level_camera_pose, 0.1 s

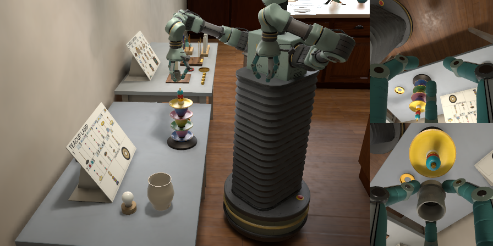R -56 604 1638, 0 100 0, -99 0 -12, 37, tips 0 -27 146, 23 13 146, -23 12 146. L 313 505 1347, 0 100 0, 6 0 -100, 41, tips 0 28 146, 25 -15 146, -25 -15 146. Base. Camera 1704, -1 47 89, 100 3 0
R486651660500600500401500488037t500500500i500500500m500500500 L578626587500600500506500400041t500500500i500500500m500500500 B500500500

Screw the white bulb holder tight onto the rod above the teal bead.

R489652655500600500409500459022t500509496i489494496m511493495
